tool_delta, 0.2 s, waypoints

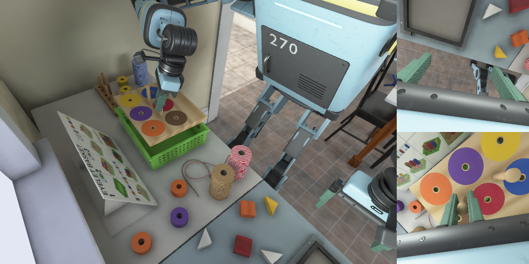R -96 462 520, -31 95 -9, -24 2 97, 17. L 344 461 170, 0 100 0, -68 0 73, 110. Base. Camera 1327, 4 75 67, 100 -6 0

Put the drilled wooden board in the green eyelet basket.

R497500509499500500483 L500500500 B500500500
